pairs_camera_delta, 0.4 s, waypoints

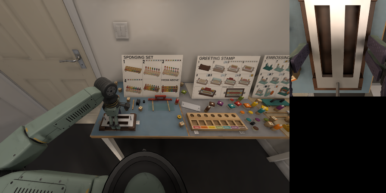R -158 134 569, 0 70 72, -1 72 -70, 91. Base. Head 0 46. Camera 539, 0 -70 -72

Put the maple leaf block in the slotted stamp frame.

position x=-4 y=-50 z=-33 rotation rx=-0.1 ry=-1.1 rz=-1.7 grip=-40
